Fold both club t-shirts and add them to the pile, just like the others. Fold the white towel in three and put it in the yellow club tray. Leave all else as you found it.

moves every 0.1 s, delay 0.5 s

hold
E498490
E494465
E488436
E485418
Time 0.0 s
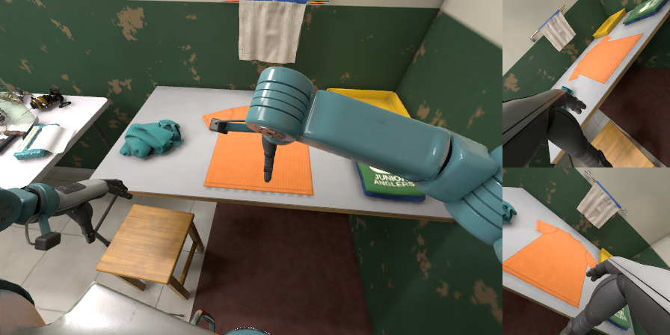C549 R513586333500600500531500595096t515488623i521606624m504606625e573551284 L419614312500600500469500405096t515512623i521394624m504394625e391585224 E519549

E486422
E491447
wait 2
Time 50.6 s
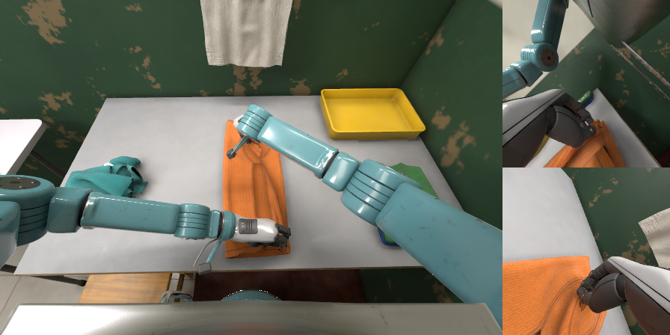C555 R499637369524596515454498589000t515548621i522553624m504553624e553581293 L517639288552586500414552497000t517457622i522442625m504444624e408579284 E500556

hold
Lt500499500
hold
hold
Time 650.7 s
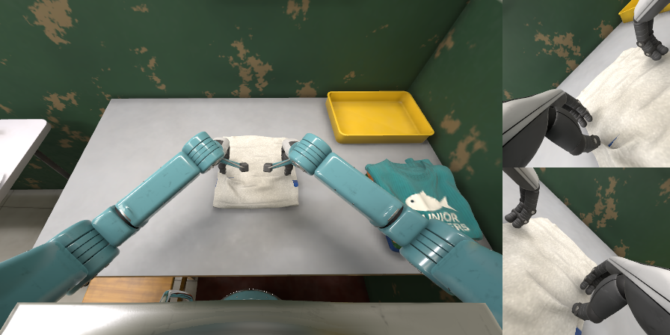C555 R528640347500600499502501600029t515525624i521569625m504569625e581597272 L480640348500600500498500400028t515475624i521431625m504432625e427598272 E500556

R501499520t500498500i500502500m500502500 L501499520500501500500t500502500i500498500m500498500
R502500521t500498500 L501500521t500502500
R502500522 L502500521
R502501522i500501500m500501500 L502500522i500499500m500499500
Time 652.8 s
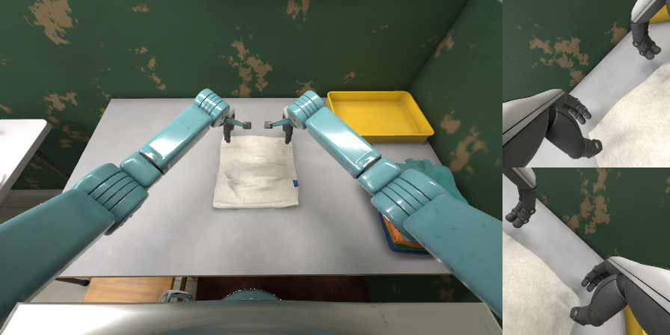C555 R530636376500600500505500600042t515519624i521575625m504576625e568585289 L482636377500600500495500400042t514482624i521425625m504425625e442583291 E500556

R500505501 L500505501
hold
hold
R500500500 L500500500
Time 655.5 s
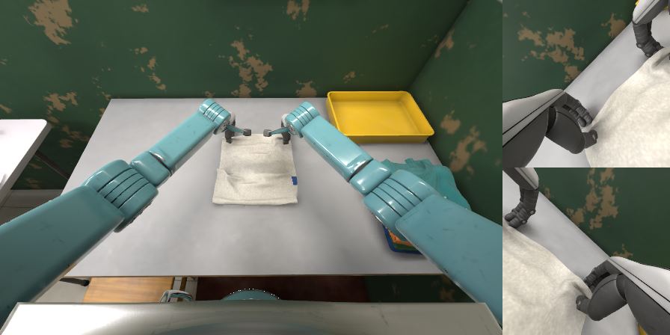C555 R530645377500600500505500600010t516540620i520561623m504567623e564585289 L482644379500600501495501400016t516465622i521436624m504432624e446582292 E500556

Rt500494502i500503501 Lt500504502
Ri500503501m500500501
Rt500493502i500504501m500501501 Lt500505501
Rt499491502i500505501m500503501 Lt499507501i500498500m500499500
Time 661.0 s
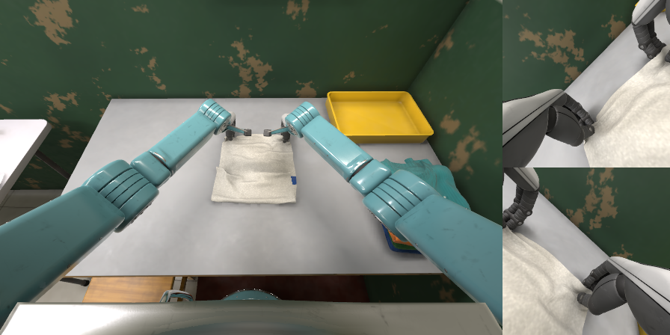C555 R530644377500600501505499600000t516544622i521557624m505555624e564585290 L482644379501600501495501400000t515455622i520443625m504445624e446582292 E500556

hold
R501505499 L497505499
R500503498 L497503498
R500500498 L498500498
R500496497t502518492i499485494m500495498 L499496498
R500491497 L500491497
R500487497 L500487496501500500500
R500485495501499500500t502519491m500494497 L499486495
R500484494 L499485494500500501500
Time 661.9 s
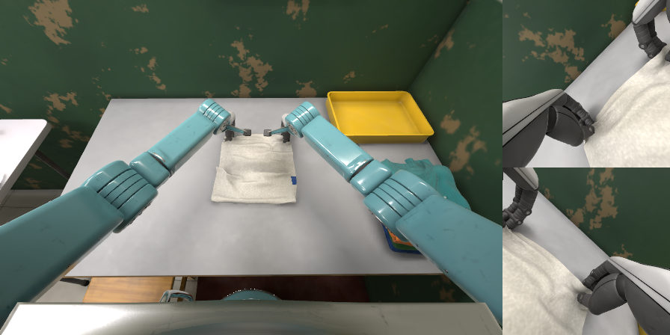C555 R530644377500600500505500600000t516544621i521557624m505555624e564585289 L482644379500600501495501400000t515455622i520443625m504445624e446582291 E500556

R499484494 L500484493500500501500
R499484493 L500484493501500500500
R499484491501500499500 L499485492501500500500
R499484490 L498485490501500500500
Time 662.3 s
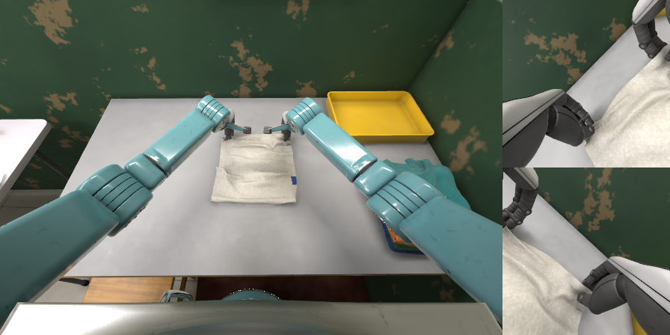C555 R529640375500600500505500600000t516545622i521557625m504554624e566586289 L482640377500600501495501400000t515455622i520443625m504446624e443584290 E500556

R499485489501500500500 L499485489501500500500
R499485488501500500500 L499485488501500500500
R499487487501500500500 L499487487501500500500
R499489487501500500500 L499489486501500500500
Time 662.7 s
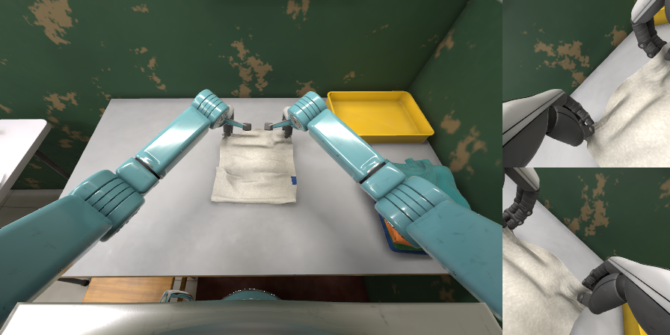C556 R529632372500600502504498600000t516545622i521557625m504554623e571587287 L482632374500600503495502400000t515455622i520443625m504446624e438586288 E500556

R499491486501500500500 L499491486501500500500
R498493485502500500500 L499493485501500500500
R499494483 L498494484501500500500
R499495483501500500500e509504493 L499495483501500500500
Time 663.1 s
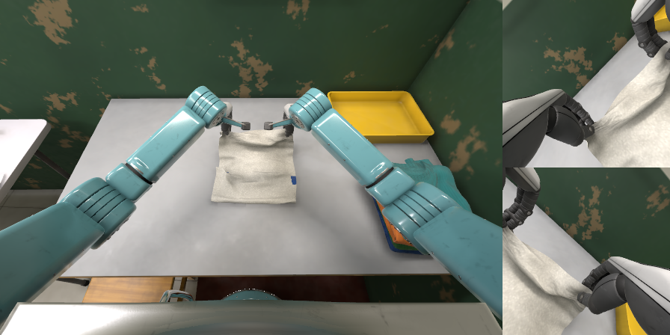C556 R529626367501600504504496600000t516545622i521557625m504554623e573588285 L481626369500600504495504400000t515455622i520443625m504446624e435588286 E500556

R498496482501500500500 L499495482501500500500
R498497482501500500500 L498497481501500501500e489505491
R498498481501500500500 L498498482502500500500
R498499482502500500500 L498500482
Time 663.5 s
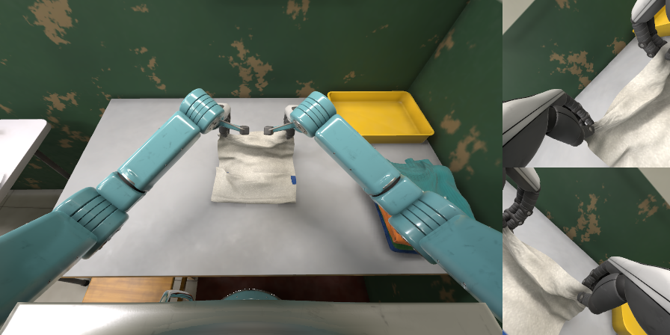C556 R528622361500600506504494600000t516545622i521557625m504554623e576591282 L481622363500600506495506400000t515455622i520443625m504446624e431590283 E500556

R499502482 L499502482501500500500
R499504483501500500500 L499504482501500501500
R498507483501500500500 L498507483501500500500
R498508483501500500500 L498508483502500500500
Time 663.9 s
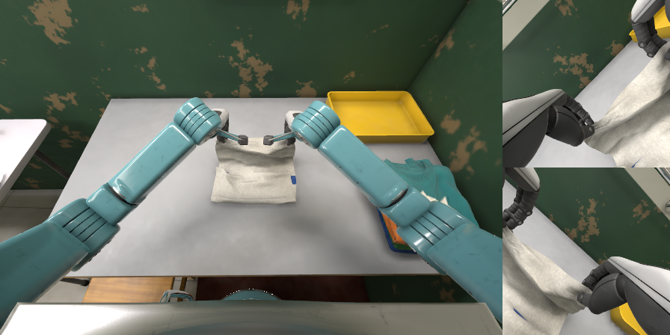C555 R528620353500600508504492600000t516545622i521557625m504554623e580593278 L480620355499600509496509400000t515455622i520443625m504446624e427593279 E500556

R498510483501500500500 L498510483
R499510484 L499510484501500500500
R499511485501500500500 L499510486501500500500
R498511486 L498511487
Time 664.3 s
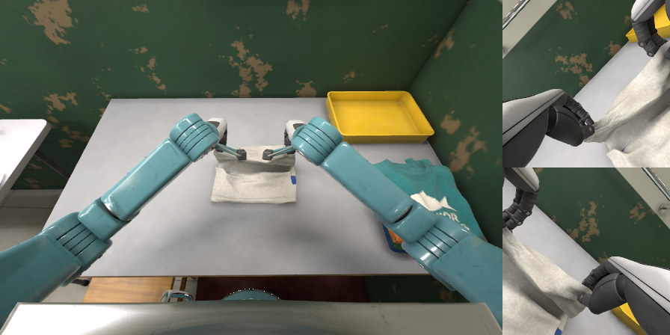C555 R527621346500599511504489599000t516545622i521557625m504554623e582596273 L479621348499599511495511401000t515455622i520443625m504446624e424596274 E500556

R498512486501500500500 L499513486501500500500
R499513487e505503490 L499514487
R500515488501500499500 L499514488
R499515490 L499515489501500500500
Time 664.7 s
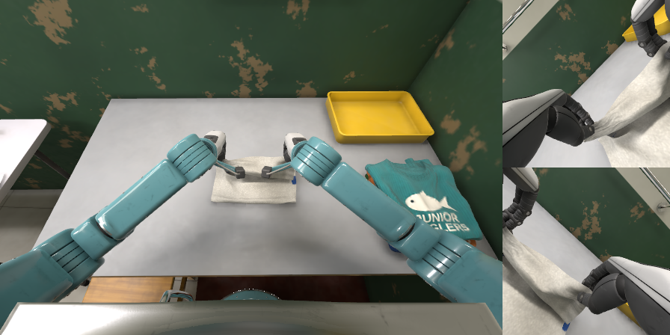C555 R526625339500599512504488599000t516545622i521557625m504554623e584599268 L479625341500599513496513401000t515455622i520443625m504446624e421599268 E500556

R499514491501500500500 L499514491
R499513493 L499513493e495501494
R500511495 L500511495
R500509497 L500509497
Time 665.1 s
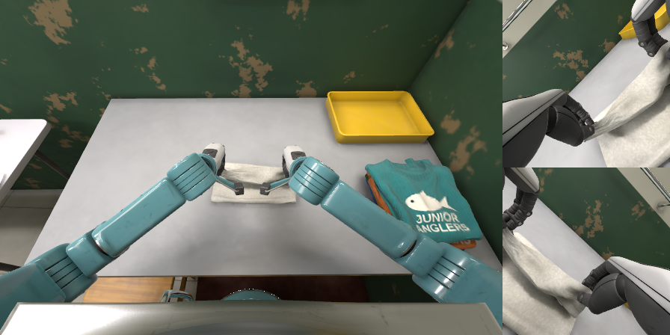C555 R526632332500599514504486599000t516545622i521557625m504554623e586601262 L478632334500599514496514401000t515455622i520443625m504446624e419602261 E500556

R500507497 L499506498
R500504498 L499504499
hold
hold
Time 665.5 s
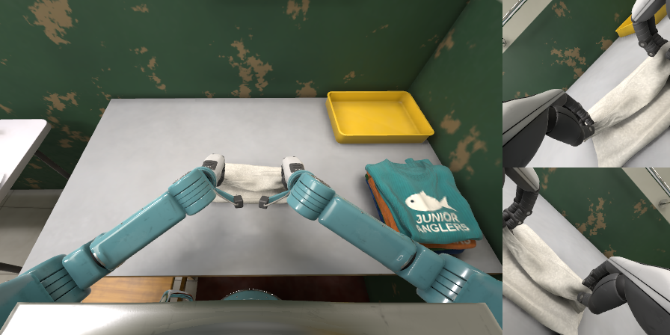C555 R526637330501599515504485599000t516545622i521557625m504554623e586602259 L478637332500599515496515401000t515455622i520443625m504446624e417603258 E500556

hold
hold
hold
hold
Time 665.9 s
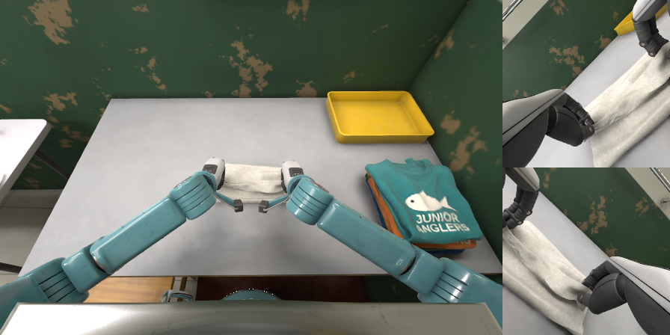C555 R526639329500599515504485599000t516545622i521557625m504554623e586603257 L478639331500599515496515401000t515455622i520443625m504446624e417603256 E500556

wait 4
R500500499502500500500 L500500499502500500500
R500500498504500500500 L501500498504500500500
R500501497506500500500 L501500497506500500500
R500501496508500500500 L500500497508500500500
R500500496509500500500 L500500496509500500500
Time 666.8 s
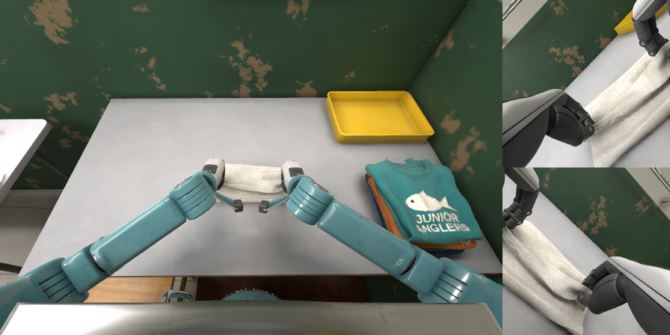C555 R526639329500599515504485599000t516545622i521557625m504554623e586603257 L478639331500599515496515401000t515455622i520443625m504446624e417603256 E500556

R500500496509500501500 L501500496509500500500
R500500495509500500500 L501500497509500500500
R500500495509500500500 L500501497509500500500
R500500496509500500500 L500501496509500500500
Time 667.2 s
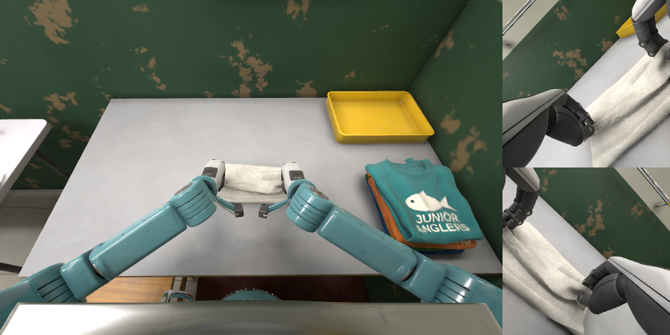C556 R526639328501597523504477597000t516545622i521557625m504554623e587603254 L478639330499597524496524403000t515455622i520443625m504446624e416604253 E500556

R500501496509500500500 L501501496509500500500
R500501496509500500500e503500492 L501500497509500500500
R500501495508500500500e503500493 L500500497509500500500
R500501497507500500500 L500501497507500500500
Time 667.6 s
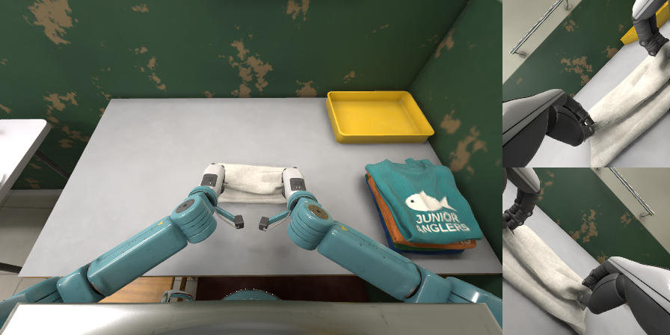C555 R526639327500594535504465594000t516545622i521557625m504554623e588604250 L478639329499594535496535406000t515455622i520443625m504446624e416605249 E500556

R499501497505500500500 L501501498505500500500
L501500499
hold
hold
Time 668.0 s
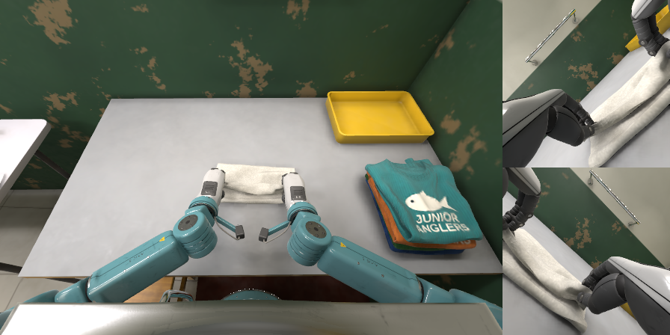C555 R526639325500588548504452588000t516545622i521557625m504554623e589605245 L478639328499587549496548413000t515455622i520443625m504446624e415606243 E500556

hold
hold
hold
hold
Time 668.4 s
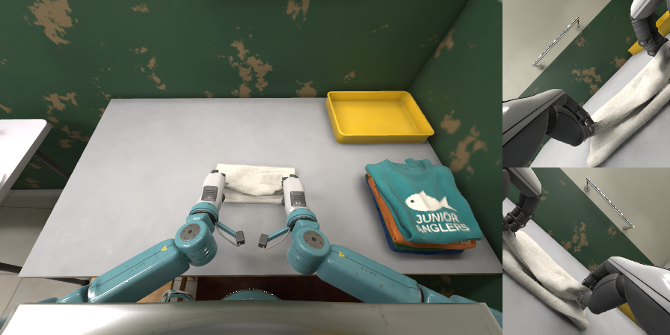C555 R525639324500586552504448586000t516545622i521557625m504553623e589605243 L478639328499585552496552415000t515455622i520443625m504446624e415606242 E500556

hold
hold
hold
hold
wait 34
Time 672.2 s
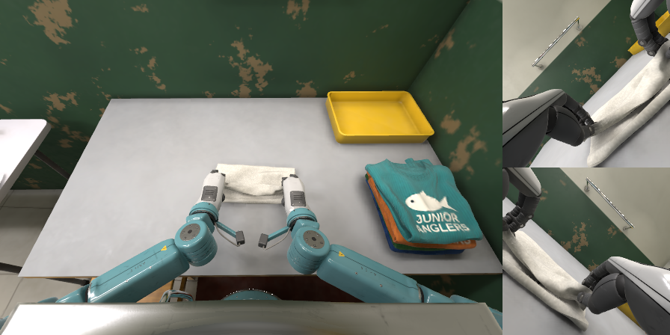C555 R525639324500586552504448586000t516545622i521557625m504553623e589605243 L478639328499585552496552415000t515455622i520443625m504446624e415606242 E500556

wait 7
Rt501512495i499489496m500499499 Lt502488494i500511495m501503498
Rt499497500i499499499m500506501 Lt501503500i501501499m501495500
Rt499485503i500507501m500511502 Lt500515502i501492500m500490501
Rt499483503i500509501m500512502 Lt500518503i500491501m500489501
Rt499485502 Lt500516502i500491501
Rt500493500m500503500 Lt500507501i500496501
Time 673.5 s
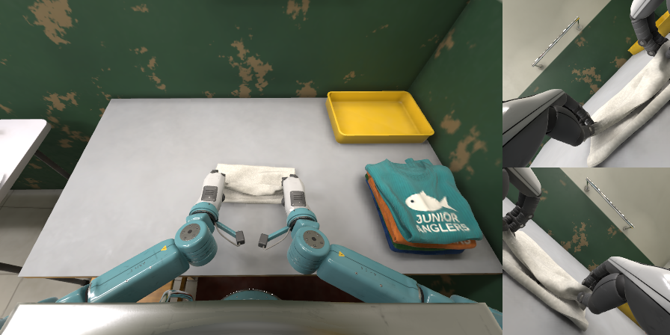C555 R525639324500586552504448586000t516545622i521557625m504553623e589605243 L478639328499585552496552415000t515455622i520443625m504446624e415606242 E500556

Rt500498500i500501500 Li500499500m500499500
hold
hold
hold
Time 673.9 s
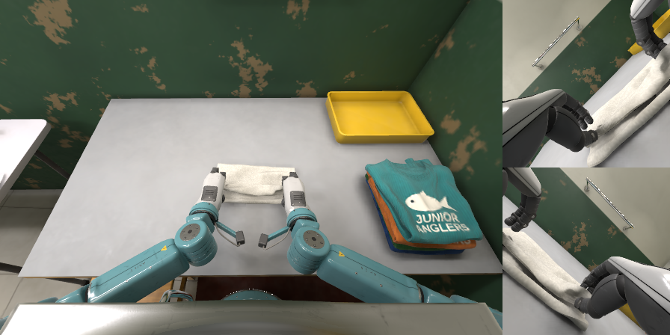C555 R525639324500586552504448586018t515531624i521564625m504565625e589605243 L478639328499585552496552415018t515468624i521436625m504436625e415606242 E500556

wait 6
L500500499499500500500
R501500499499500500500 L500500498498500499500
R500500496496500500500 L500500496496500499500
R500500494494500500500t500499500i500501500m500501500 L500501494495500500500t500501500i500499500m500499500
R500501493493500500500 L500501492493500500500
R500502493492501500500 L500502491491500500500
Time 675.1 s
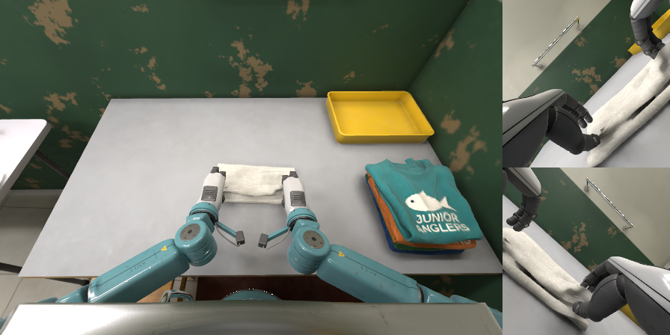C555 R525639324500586552504448586024t515527624i521566626m504566625e589605243 L478639328499585552496552415024t515473624i521434625m504434625e415606242 E500556

R500502492491501500500 L500502491491500500500
R500502492491500501500 L500502491491500500500
R500502492491500500500 L500502490490500500500e497498505
R500502492491500500500 L500502490490500500500
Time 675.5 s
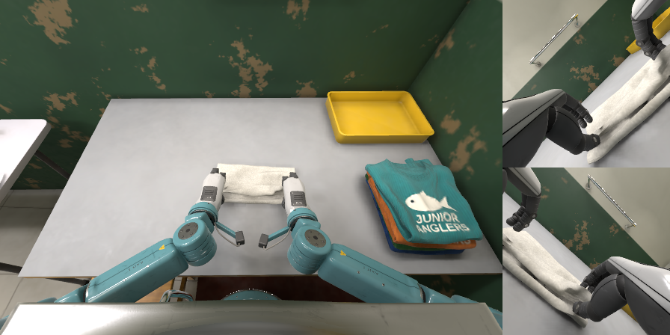C555 R525639323500588547504453588024t515527624i521566626m504566625e590605243 L479639326500588548496548412024t515473624i521434625m504434625e415606242 E500556

R500502492491500500500 L500502490491500500500
R500502490492500500500t500499500i500501500m500501500 L500502489492500500500i500499500m500499500
R499501489492500500500 L500501488492501500500
R500501489492500500500t500498500i500502500m500502500 L500501488492501500500t500502500i500498500m500498500
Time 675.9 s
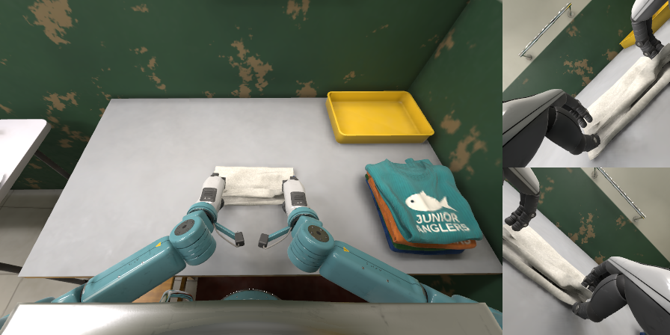C555 R526640319500593536505464593025t515527624i521567626m504567625e590605243 L479640321500593536496536407025t515473624i521433625m504433625e415606242 E500556

R500499493494500500500 L500499492494501500500
R500497498495500500500t500498500m500502500e500499507 L501496497496502500500t500503500i500498500m500498500
R499492502496500500500t500498500i500502500m500502500 L502492501497503501500i500498500
R499488503497501500500 L502488503497504501500t500502500i500498500m500498500
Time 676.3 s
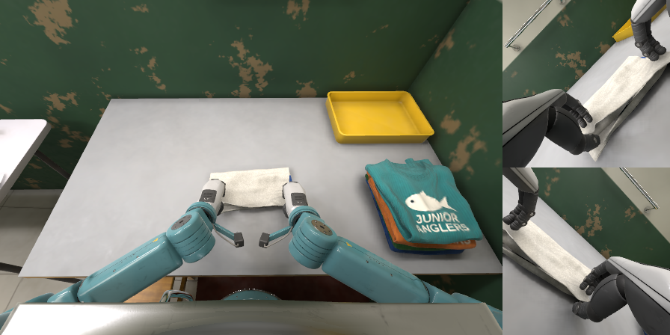C556 R526641315500597524505476597026t515527624i521567626m504567625e589605244 L479641316500597523496523403025t515473624i521433625m504433625e414605243 E500556

R498485503498501500500t500497500i500503500m500502500 L502485503497504500500t500503500i500498500m500498500
R498484503497500500500t500498500i500501500 L502484503497504500500i500498500m500498500
R498485504497501500500t500497500i500502500m500503500 L502485503497504501500t500503500i500498500m500498500
R498487505497501500500m500502500 L502487504497505501500i500498500m500498500
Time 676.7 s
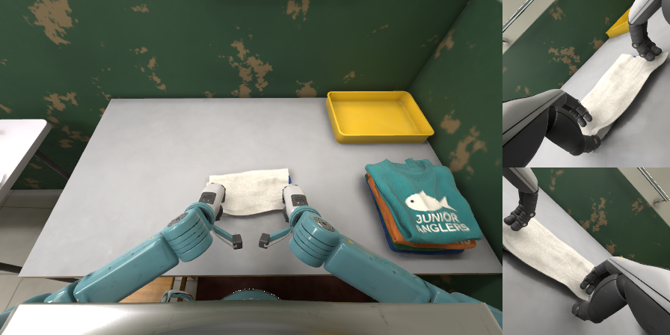C555 R525641312500599515505485599029t515525624i521569626m504569625e589605245 L479641313501599514494514401029t515475624i521431625m504431625e414605244 E500556

R497490507497501500500t500497500i500503500m500503500 L503490506497506500500t500502500i500498500m500497500
R497491509498502500500i500502500m500501500 L503491509497507500500t500502500i500498500m500498500
R497493509498503500500t500498500i500502500m500502500 L502493510497507500500t500502500i500498500m500498500
R497494508498502500500 L502494509498506500500
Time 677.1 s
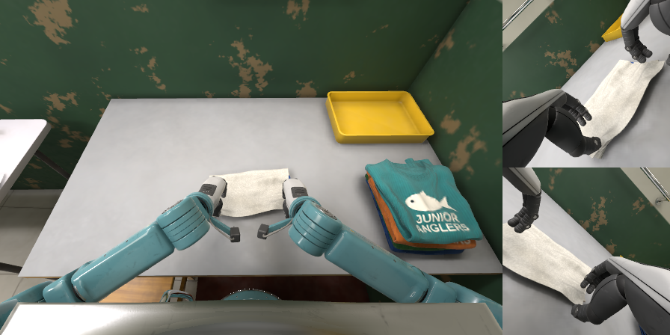C555 R525635313500599510505490599034t515522624i521572626m504571625e587605249 L479635313501600510488510401034t515478624i521428625m504428625e414604248 E500556

R498496506498501500500 L502496507499504500500
R499498504 L502498504499502500500
L501499502
hold
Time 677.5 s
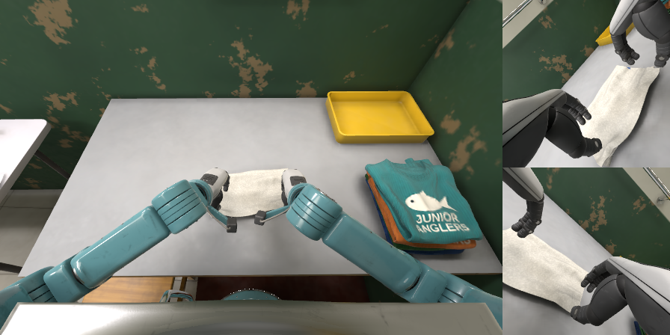C555 R524630315500600506508494600040t515520624i521574626m504574625e583605253 L481630316501600505479505402039t515480624i521426625m504426625e414603254 E500556

hold
R500502500t501499500i500501500m500501500 L500502497t500501500
R500504499500499500500t501498500i500502500m500502500 L500504495501500500500
R499506499501497500500 L500506492502499500500
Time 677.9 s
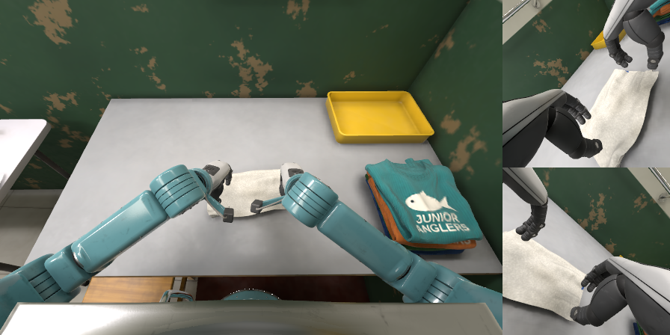C556 R523628318500600504510496599041t515519624i521575626m504575625e580605256 L481628319501600503473503404042t515481624i521425625m504425625e414601258 E500556

R499507499502496500500t500498500i500502500 L500508490502498500500i500499500m500499500
R499509499502496500500t500498500m501501500 L501509490502498499500
R499510499502496500500t500497500i500502500m501502500 L501509491502499499500
R499510499502496499500m500502500e508498498 L500510493502499499500e496501491
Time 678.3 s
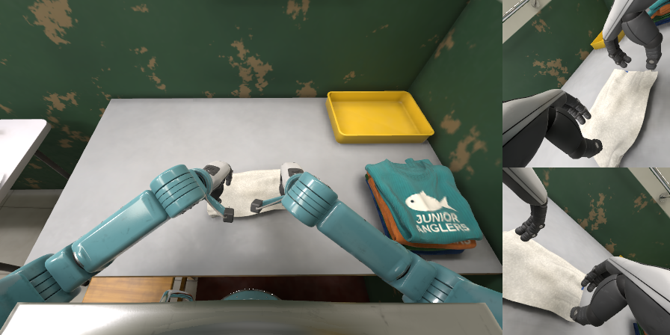C556 R523629318500600504510496599042t515519624i521575626m504576625e580605256 L482629318501600503473503404042t515482624i521425625m504425625e414601257 E500556

R499510499502497500500 L500510495502498499500e497501492
R500511500501497500500 L500511496502498500500e499501493
R500512500 L500512497
R500512500501498500500 L500513498
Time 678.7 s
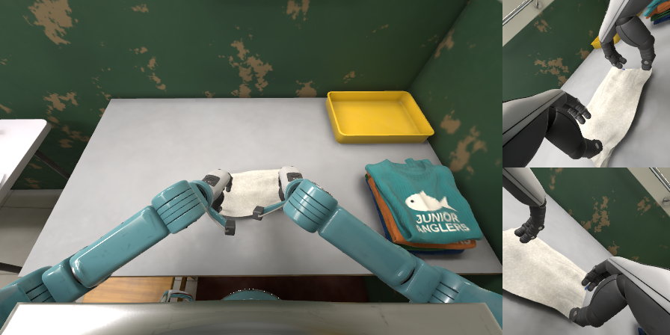C555 R522633318500600507503493600047t515516624i521578626m504578625e583605254 L482633314501600506475506403043t515482624i521424625m504424625e413603252 E500556

R499511500 L500512498501499500500
R500509500501499500500 L500509499
R500507500 L500507500
R500504501 L500504500
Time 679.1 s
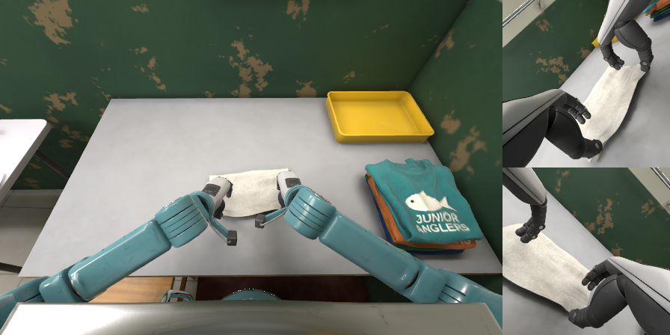C555 R522637317500600508499492600050t515514624i521579626m504579625e585604253 L482636312502600509477509403043t515482624i521424625m504424625e412603249 E500556

hold
R500500500
hold
hold
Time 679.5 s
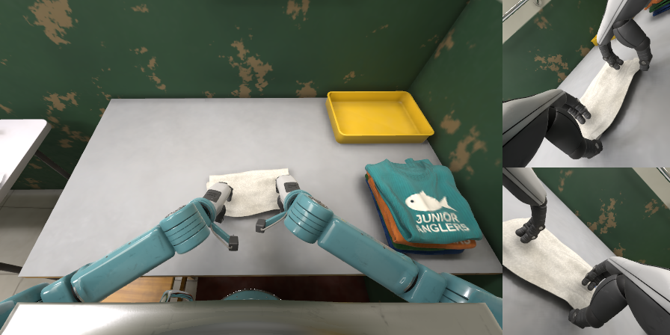C555 R522641318500600510497490600050t515514624i521579626m504579625e586604252 L482641312501599510478510403043t515482624i521424625m504424625e412604247 E500556

R500502500 L500501500
R500503500 L500502500
R500504500 L500503500
R500504501
R500504501 L500501500
R500505500 L500502500
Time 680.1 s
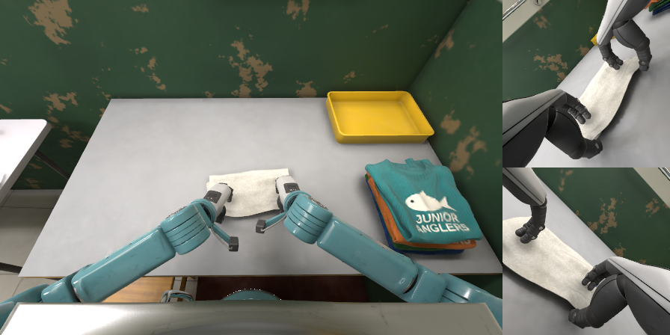C555 R522642318500600510497490600050t515514624i521579626m504579625e586605251 L482642312502599510478510403043t515482624i521424625m504424625e412604246 E500556

R500505500 L500502501
R500504500 L500502501
Rt501501500 L500502501
L500503501
